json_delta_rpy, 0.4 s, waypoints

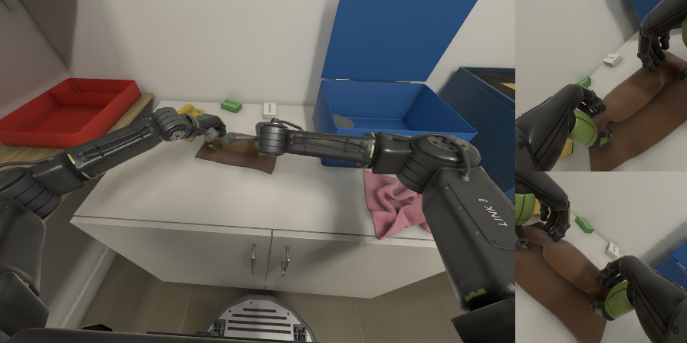R 592 18 46, 27 5 -96, 96 6 27, 35, tips 15 22 124, 21 72 125, 4 72 125, -13 72 121, -27 74 109. L 620 167 45, 24 -12 -96, -91 31 -27, 37, tips 15 -21 124, 21 -72 125, 4 -73 125, -13 -73 122, -28 -75 110. Base. Head 3 49. Camera 101 5 483, 66 3 -75, 5 -100 0

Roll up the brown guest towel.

{"right": {"position": {"x": 4.8, "y": -0.9, "z": 24.9}, "rotation": {"roll": 1.7, "pitch": 12.2, "yaw": 0.1}, "grip": 0.43, "thumb": {"thumb_x": 0.0, "thumb_y": -3.1, "thumb_z": 0.0}, "index": {"index_x": 0.0, "index_y": 2.9, "index_z": 0.0}, "middle": {"middle_x": 0.0, "middle_y": 2.8, "middle_z": 0.0}, "ring": {"ring_x": 0.0, "ring_y": 3.8, "ring_z": 0.0}, "little": {"little_x": 0.0, "little_y": 2.8, "little_z": 0.0}}, "left": {"position": {"x": 3.4, "y": -0.9, "z": 24.8}, "rotation": {"roll": 1.7, "pitch": 12.0, "yaw": 0.1}, "grip": 0.44, "thumb": {"thumb_x": -0.2, "thumb_y": 3.1, "thumb_z": 0.0}, "index": {"index_x": 0.0, "index_y": -3.2, "index_z": 0.0}, "middle": {"middle_x": 0.0, "middle_y": -1.4, "middle_z": 0.0}, "ring": {"ring_x": 0.0, "ring_y": -2.9, "ring_z": 0.0}, "little": {"little_x": 0.0, "little_y": -2.9, "little_z": 0.0}}, "base": {"forward": 0.0, "left": -0.2, "turn_left": 0.0}, "head": {"pan": -0.1, "tilt": 0.0}}
